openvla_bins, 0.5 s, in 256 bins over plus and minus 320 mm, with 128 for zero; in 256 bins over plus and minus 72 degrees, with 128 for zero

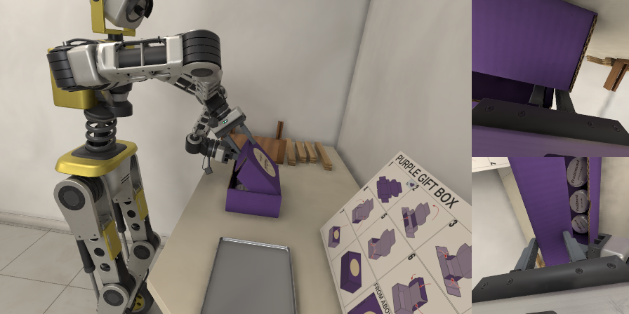R 31 -38 978, 59 77 24, -81 53 27, 48. L 50 6 1068, 96 26 2, 7 -32 94, 20. Base. Camera 1311, 10 -93 -35

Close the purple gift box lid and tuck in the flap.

128 128 128 128 128 128 111 111 119 135 133 127 136 47 128 128 128
